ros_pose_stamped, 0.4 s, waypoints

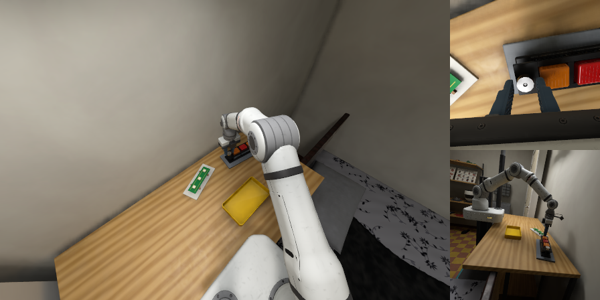R 384 574 965, 0 -1 -100, 96 -28 0, 33. Base. Head 45 50. Camera -22 205 1633, 46 45 -77, 71 -71 0
pose: {position: {x: 0.3840, y: 0.5743, z: 0.9646}, orientation: {x: 0.800, y: 0.599, z: -0.005, w: 0.005}}
gripper: {position: 0.0328}
base: {forward: 0.0000, left: 0.0000, turn_left: 0.000}
head: {pan: 0.783, tilt: 0.871}

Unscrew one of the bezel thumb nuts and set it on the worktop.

pose: {position: {x: 0.3844, y: 0.5749, z: 0.9627}, orientation: {x: 0.800, y: 0.599, z: -0.004, w: 0.005}}
gripper: {position: 0.0138}
head: {pan: 0.773, tilt: 0.868}
